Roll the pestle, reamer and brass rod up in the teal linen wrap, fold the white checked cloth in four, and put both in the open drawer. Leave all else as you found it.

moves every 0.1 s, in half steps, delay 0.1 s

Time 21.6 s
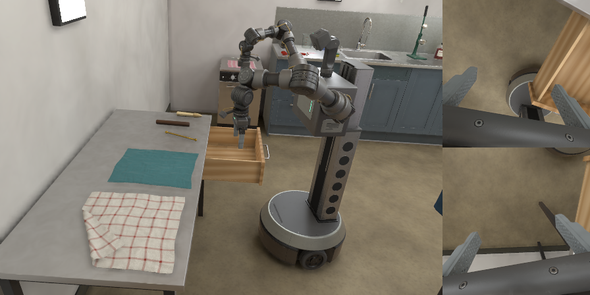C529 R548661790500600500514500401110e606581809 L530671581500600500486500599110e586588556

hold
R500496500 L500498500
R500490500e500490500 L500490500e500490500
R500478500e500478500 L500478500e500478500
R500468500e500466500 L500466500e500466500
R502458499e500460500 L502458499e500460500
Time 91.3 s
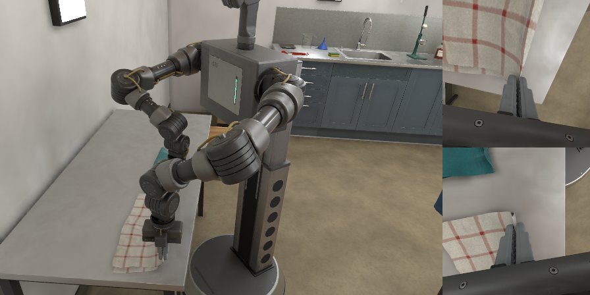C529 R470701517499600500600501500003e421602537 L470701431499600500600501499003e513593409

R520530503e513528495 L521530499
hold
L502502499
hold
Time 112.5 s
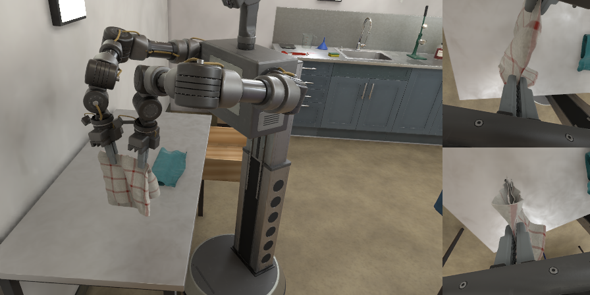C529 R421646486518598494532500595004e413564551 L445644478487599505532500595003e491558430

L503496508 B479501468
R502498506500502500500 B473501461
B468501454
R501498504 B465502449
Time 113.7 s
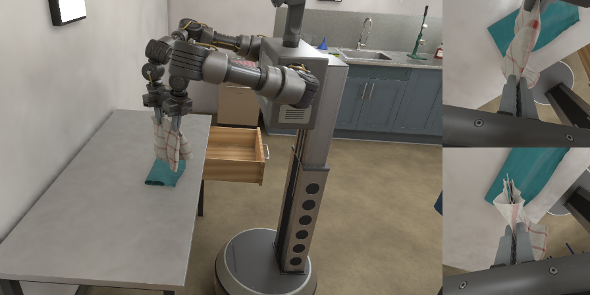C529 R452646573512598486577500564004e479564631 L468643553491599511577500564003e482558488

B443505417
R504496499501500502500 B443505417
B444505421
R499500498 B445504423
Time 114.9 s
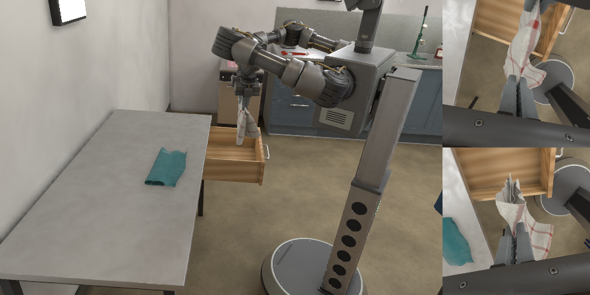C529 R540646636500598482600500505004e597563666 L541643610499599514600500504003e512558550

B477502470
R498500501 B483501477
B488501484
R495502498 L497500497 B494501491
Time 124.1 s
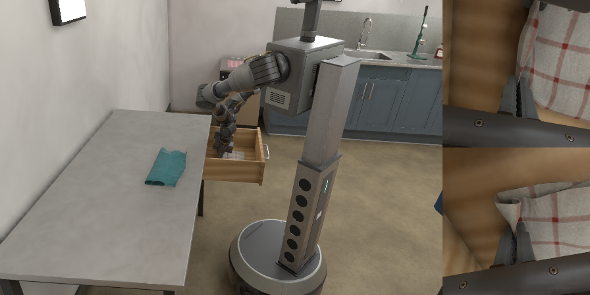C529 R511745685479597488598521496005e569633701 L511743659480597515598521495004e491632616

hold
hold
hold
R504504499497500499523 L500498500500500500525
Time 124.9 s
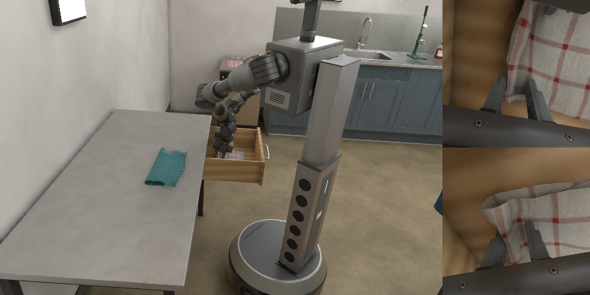C529 R511745685479597488598521496028e570633701 L510742659480597515598521495029e491632616

R490478502500500513500 L489480500501500515500
R492464501500500513500 L494464500501500515500
R501448502500500511500 L501448502500500513500
R515434499501500502500 L513436500499500503500e488466515
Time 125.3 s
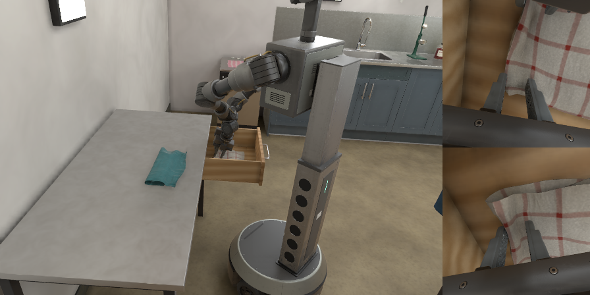C529 R510738685471595488596529496028e573630709 L509735659472595516596529495029e490629618

R529426498499500492500 L529428498499500492500e481460511
R539420496497500482500 L539420496497500482500e468456501
R544414497497500474500 L544414497499500475500e462452495
R545412496497500469500 L544412499498500471500e459446492
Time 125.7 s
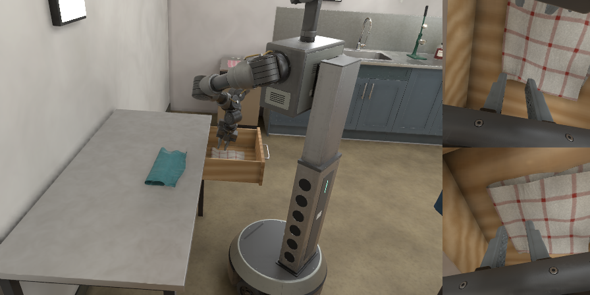C529 R518720685483598487598517496028e574618718 L517717658484598515598517495029e485620619

R544414497497500469500 L542416499498500471500
R537426497497500474500 L538426499497500474500
R530444500497500480500 L530446500499500479500
R519470499498500488500 L516470498
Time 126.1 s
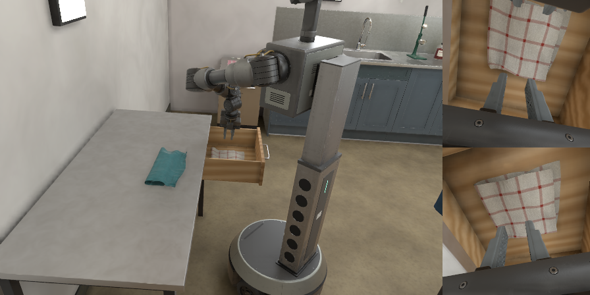C529 R524708684497599486600503495028e572607721 L524705658499599514600502495029e478612616

R506488500
hold
R500500500
hold
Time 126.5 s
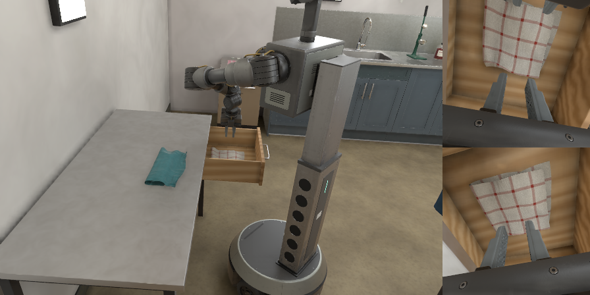C529 R525706685499599485600500495028e571606721 L524704658500599514600500495029e478612616

R502494512502500499540e499488503 L496488495500500500540
R503484537504500499540e502476510 L486468484500500500540
R503470567508500499540 L467450468498500501540
R504460592511500500540 L448442447496500500540
R505454605513500500540 L433444433491500499540
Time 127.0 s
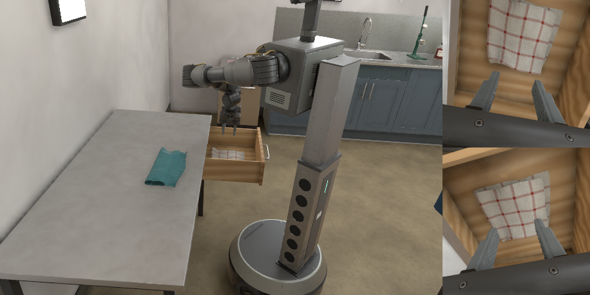C529 R526702694499599489600500495067e573599724 L520697654500599513600500495064e471605611

R506454609515500499536 L423456424489502500540e441452428
R505458599513500500500 L419468419487504500500e446454424
R504464586510500498500 L415476414487504500500e450454418
R502474557506500500500 L417480414488502502500e456444420
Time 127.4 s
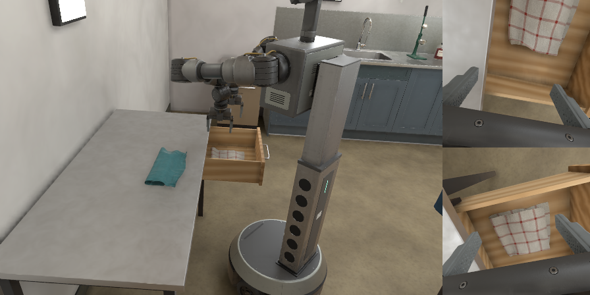C529 R527693716500600498600500496110e577591729 L503688636501600505600500493110e460596595

L417484415490502502500e463452418
R502498506502500499500 L417490415492502501500e465464404
L416496416
L416500416
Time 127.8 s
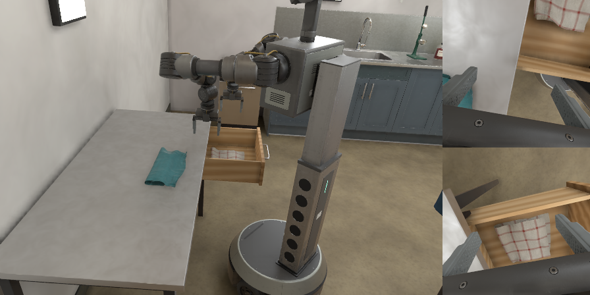C529 R527692719500600500600500495110e578590730 L488686622500600501600500492110e453588577

L415504414
R500498500 L418508417
L418510417
L418510417
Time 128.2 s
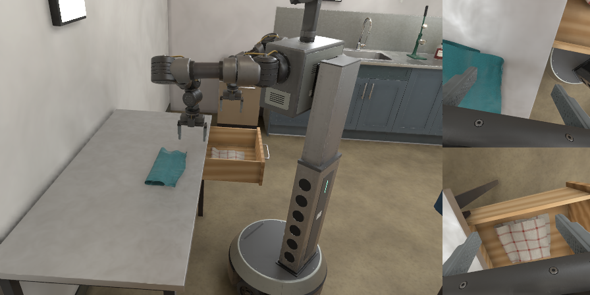C529 R527691719500600500600500495110e578590730 L469687603500600500600500492110e451588553

L418510417
L418512417
L418512417
L425510423
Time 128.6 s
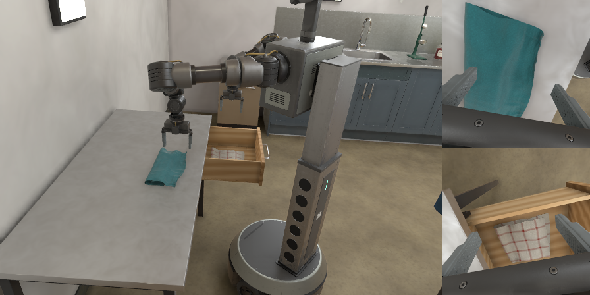C529 R527691719500600500600500495110e578590730 L455689588500600500600500492110e454588534

L436508436
L456504457
L480502480
hold
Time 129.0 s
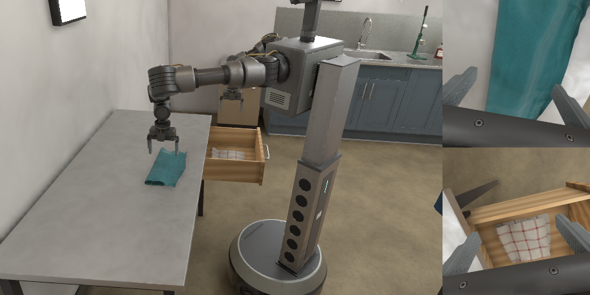C529 R527691719500600500600500495110e578590730 L444690576500600500600500492110e456588526

hold
hold
L502524499500500500496e497504510
L502548499
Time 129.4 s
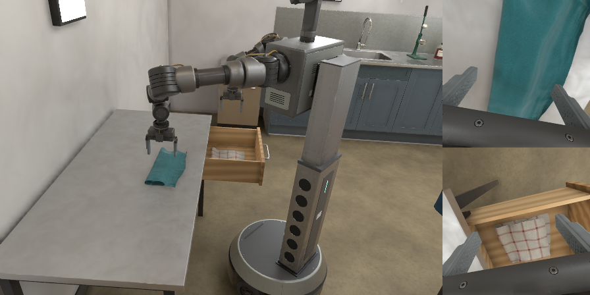C529 R527691719500600500600500495110e578590730 L444692576500600500600500492110e456588527

L500558500
L500554500
L500550500500500500496
L502544499
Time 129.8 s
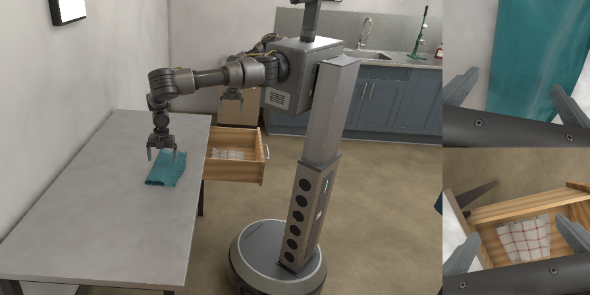C529 R527691719500600500600500495110e578590730 L444702576500600500600500492102e456594531

L500528500500500500496
hold
L501502502501498502496
hold
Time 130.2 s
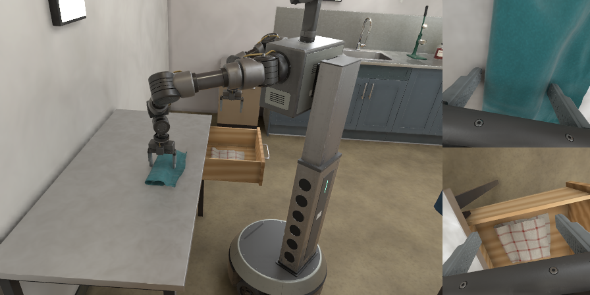C529 R527691719500600500600500495110e578590730 L444707576500600500600500492094e456596532

L500498500500500500496
hold
L500500500500500500496
hold
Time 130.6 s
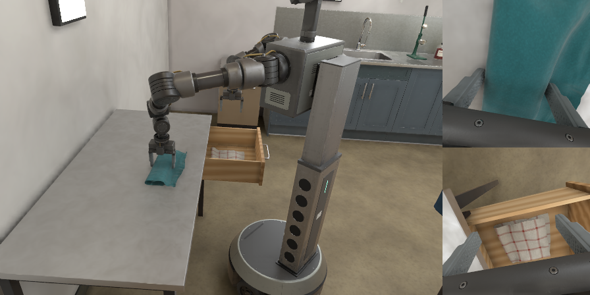C529 R527691719500600500600500495110e578590730 L444706576500600500600500492086e456596532

L500500500500500500496
L500498500
L500498500500500500496
hold
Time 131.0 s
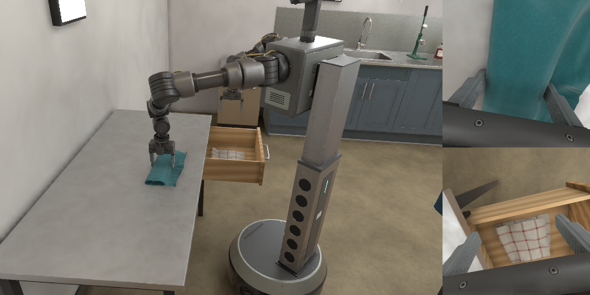C529 R527691719500600500600500495110e578590730 L444707576500600500600500492078e456596532

L500500500500500500496
L500500500500500500490
L500500500500500500490
L500502500500500500490
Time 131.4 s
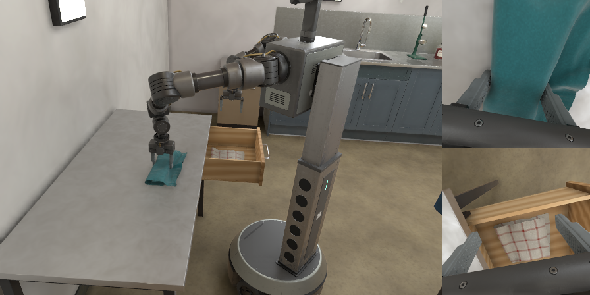C529 R527691719500600500600500495110e578590730 L444707576500600500600500492065e456596532

L500502500500500500490
L500502500500500500490
L502502499500500500490
L502502499500500500490
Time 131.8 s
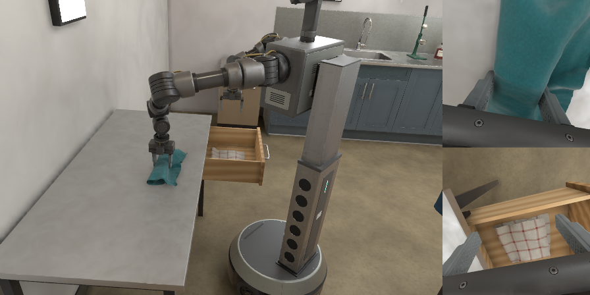C529 R527691719500600500600500495110e578590730 L444706576500600500600500492059e456596532

L502502499499500498490
L502500499
L502478499499502498500
L502454499500504500500
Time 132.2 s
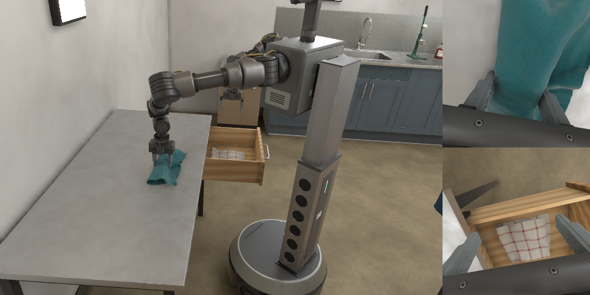C529 R527691719500600500600500495110e578590730 L444706576500600500600500492058e456595531

L504432499500504500490
L503420503500506500490e502456478
L515422512499510498490e500460489
L530434523499516498461e497466503
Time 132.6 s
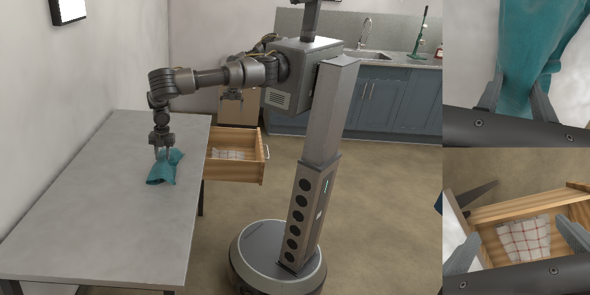C529 R527691719500600500600500495110e578590730 L445691577500600500599500488031e456588527

L549456540499526498500
L564474551500534500500
L574486560500538500500
L579492564500540500500
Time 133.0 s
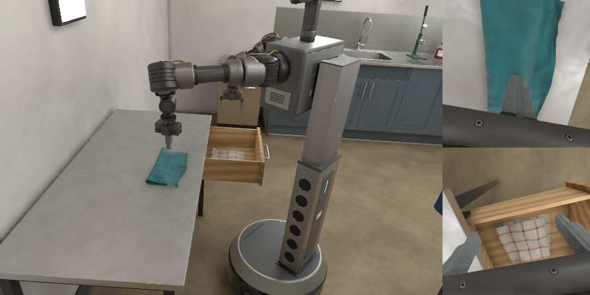C529 R527691719500600500600500495110e578590729 L454684585500600501596500470000e454585533

L582494566498540501500
L583496567499540498500e486500588
L580496566499540498500e491500595
L582498566500540500500e496502604
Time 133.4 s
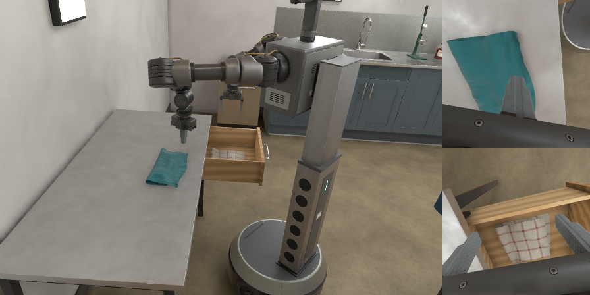C529 R527691719500600500600500495110e578590729 L472683600500600500582500442000e451585551

L584500567500540500500e500504609
L584502567500540500500
L583504569501538497500
L583508569501538497500
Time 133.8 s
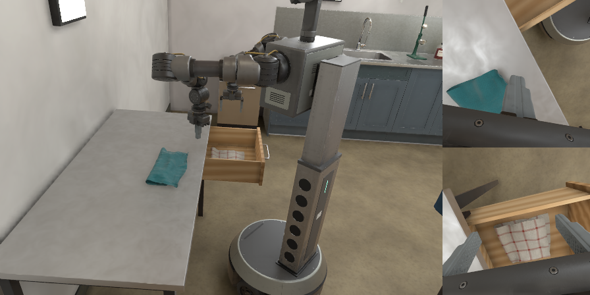C529 R527691719500600500600500495110e578590729 L487683612500600500565500424000e453587573

L584510567500540496500
L582510566502540495500e533514601
L583512567504540492500
L582514566502538493500
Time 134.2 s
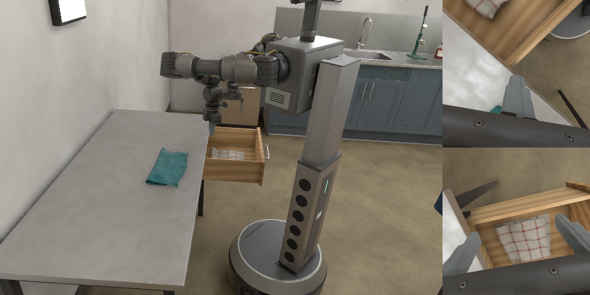C529 R527691719500600500600500495110e578590729 L503685625503600500543499409000e459591594

L584518565502538493500
L584518567504538492500
L585520569504538492500
L583520567502538493500e562520580
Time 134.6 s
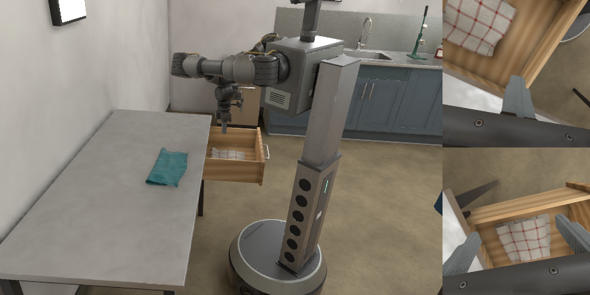C529 R527691719500600500600500495110e578590729 L522689640509600500514499401000e469596610

L572520556502534493500e553518563
L555514544502526495500e543512546
L531508525503514497500
R499500498 L512502508
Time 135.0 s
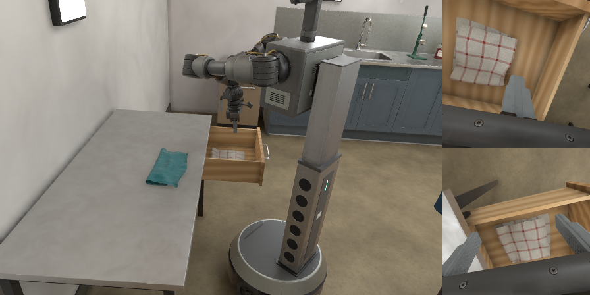C529 R527691720500600500600500495110e578590729 L533692650512599499495500400000e478599621

hold
hold
hold
L482496485498490501540
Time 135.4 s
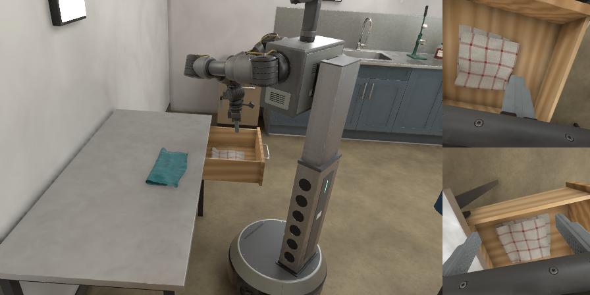C529 R527691719500600500600500495110e578590729 L533692650512599500495500400000e478599621

L463494469499480503540
L444490453499470503540
L434490443499464503540
L429488441499460503540
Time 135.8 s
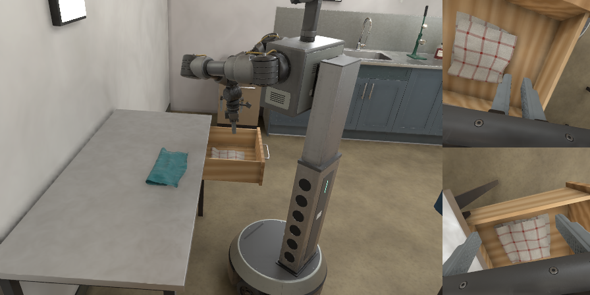C529 R527691719500600500600500495110e578590729 L524691642511599501513499401038e470598611

L429488441499460503540
L431488440499460503540e450480418
L431490440499462503540
L431492440499462503530
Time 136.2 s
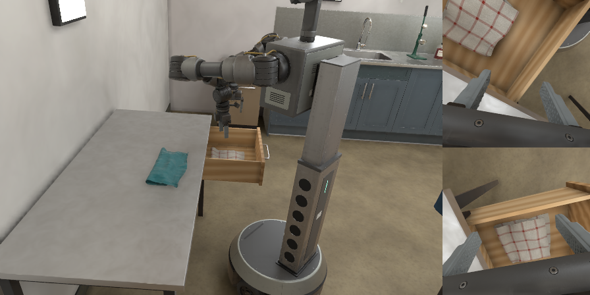C529 R527692719500600500600500495110e578590730 L510688630508600503540499408095e460595594

L429494441497462503500
L429496441497460503500
L429496441500460504500
L426498440499462503500e479484403
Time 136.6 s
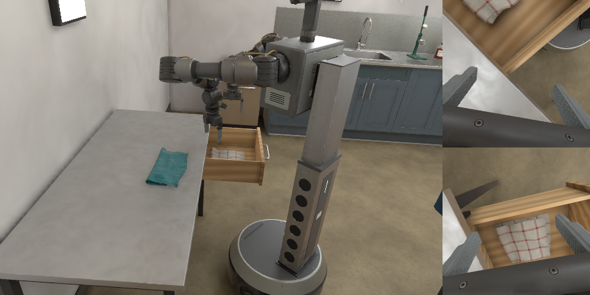C529 R527691719500600500600500495110e578590730 L496687618505600504564500423110e454593576

L423500435497462503500
L419502432497460503500
L416504429497460503500
L413506428498460501500
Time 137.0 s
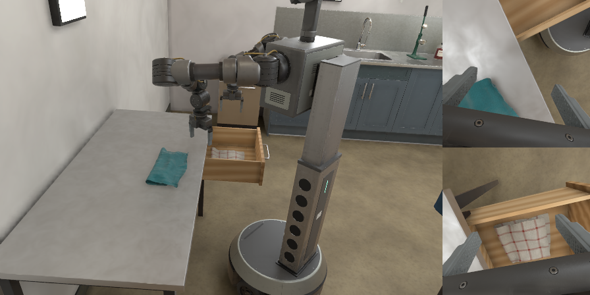C529 R527691719500600500600500495110e578590730 L480688605502600503582500443110e452590555

L413508428498462501500
L415510427496462501500e510492413
L415510427496460501500e513490425
L413512428496460501500e514490429
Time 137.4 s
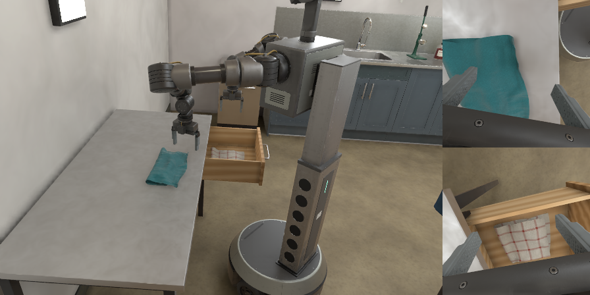C529 R527691719500600500600500495110e578590729 L465689592502600502593499463110e454589537

L417514431497462503500
L428512439497468503500
L443510451498474501500
L466504472498484501500
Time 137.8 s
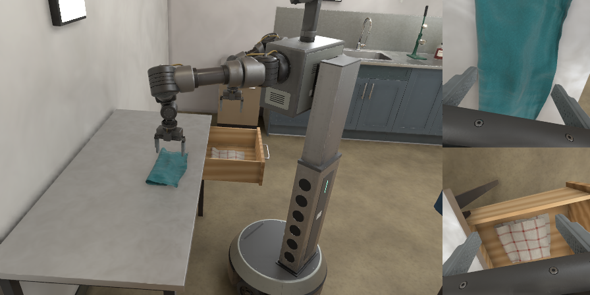C529 R527691719500600500600500495110e578590730 L448692577501600500599500489110e456589527

hold
hold
hold
hold
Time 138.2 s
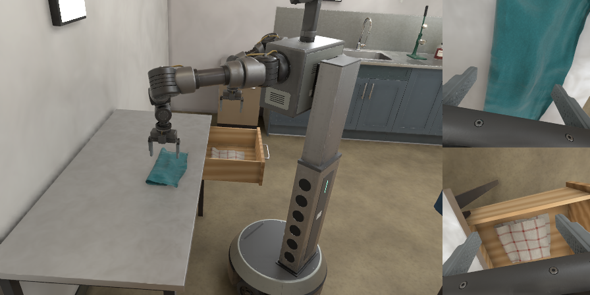C529 R527691719500600500600500495110e578590730 L447692576500600500600500492110e457589526

L503522501
L504542500
L506552500
L502548499
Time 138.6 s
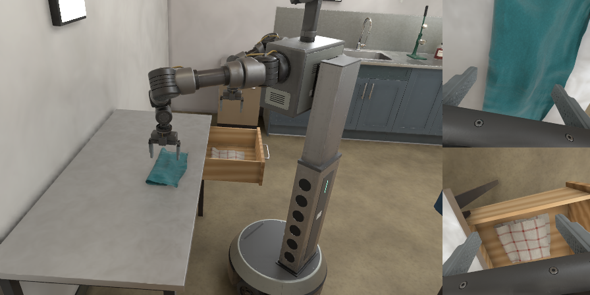C529 R527691719500600500600500495110e578590729 L447699576500600500600500492110e456592528

L502544499
L502538499
L502524499
L500510500
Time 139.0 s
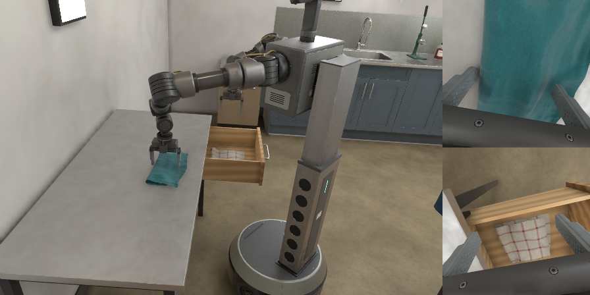C529 R527691719500600500600500495110e578590730 L447706576500600500600500492110e456597531

hold
hold
hold
L500500500500500500460
L500502500500500500460
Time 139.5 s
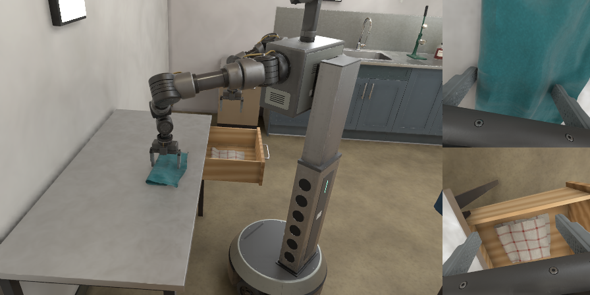C529 R527691719500600500600500495110e578590730 L448707576500600500600500492110e456597531

L500502500500500500460
L500500500500500500490
L502498499500500500490
L502498499500500500490
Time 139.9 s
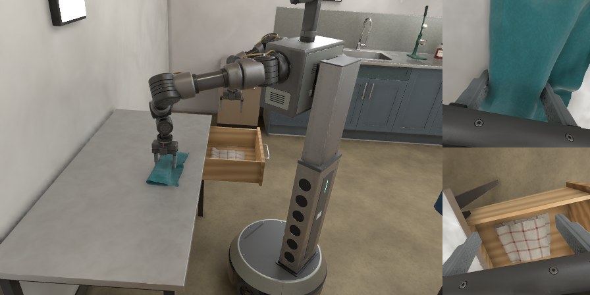C529 R527691719500600500600500495110e578590730 L447707576500600500600500492083e456597531

L500500500500500500490
L500500500500500500490
L500500500500500500490
L500500500500500500490
